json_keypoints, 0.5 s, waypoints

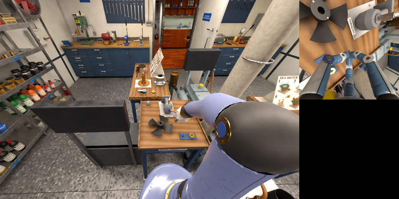R 477 -66 124, 51 -6 -86, 52 -77 37, 0, tips 0 -7 146, 7 4 146, -7 4 146. Base. Camera 24 149 683, 75 -2 -66, -3 -100 0
{"arm": {"points": [415.7, -58.8, 226.1, 472.2, -58.6, 119.8, 482.7, -74.0, 127.2], "thumb": [0.0, -7.4, 146.0], "index": [6.6, 3.7, 146.0], "middle": [-6.9, 3.9, 146.4]}, "base": [0.0, 0.0, 0.000]}

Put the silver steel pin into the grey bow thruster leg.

{"arm": {"points": [459.1, -28.3, 197.0, 555.1, -24.9, 124.4, 561.1, -41.1, 134.4], "thumb": [0.0, 4.3, 139.2], "index": [-8.3, -5.2, 135.5], "middle": [9.0, -5.5, 135.5]}, "base": [0.1, -0.1, 0.000]}
